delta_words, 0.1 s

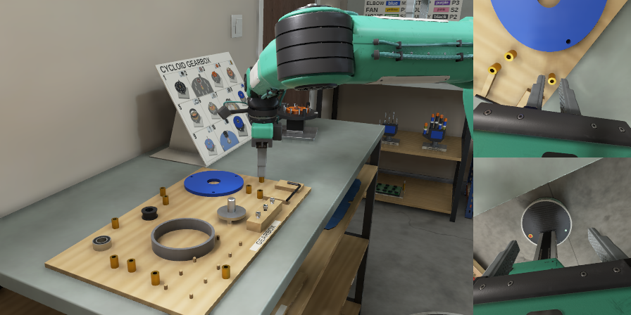R 498 25 1219, 0 100 -1, 62 1 78, 110. L 60 361 935, 0 100 0, 7 0 100, 23. Base. Camera 403, 0 33 94, 100 0 0

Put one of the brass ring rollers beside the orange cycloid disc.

R right 0 tipaway 0 L down 8 tipaway 0 B500500500
